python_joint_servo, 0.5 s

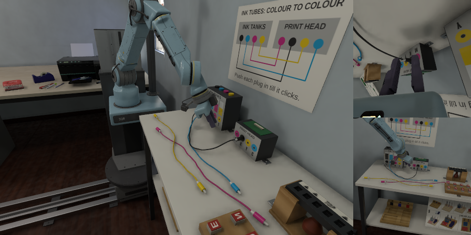R joints -19 36 4 100 30 25 -68, 602 271 85, 31 40 -86, -78 62 1, 22. Torso joints 438. Camera 1091 -53 388, -84 30 -46, 33 94 2
arm.servo_j([-0.330, 0.623, 0.074, 1.751, 0.528, 0.433, -1.181])
arm.gripper.move(0.022)
torso.move(0.438)

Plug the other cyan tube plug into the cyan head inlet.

arm.servo_j([-0.582, 0.882, -0.447, 1.315, 0.466, 0.606, -0.529])
